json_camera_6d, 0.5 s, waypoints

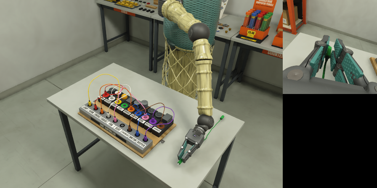R 203 309 1179, -60 70 -40, -78 -37 51, 14. Base. Camera 1034, -1 -80 -60
{"arm": {"position": [0.203, 0.309, 1.179], "rotation": [-0.210, -0.612, -0.762, -0.775, -0.371, 0.511], "gripper": 0.014}, "base": [0.000, 0.000, 0.000]}

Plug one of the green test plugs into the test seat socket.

{"arm": {"position": [0.205, 0.306, 1.179], "rotation": [-0.211, -0.612, -0.762, -0.775, -0.370, 0.512], "gripper": 0.000}, "base": [0.000, 0.000, 0.000]}
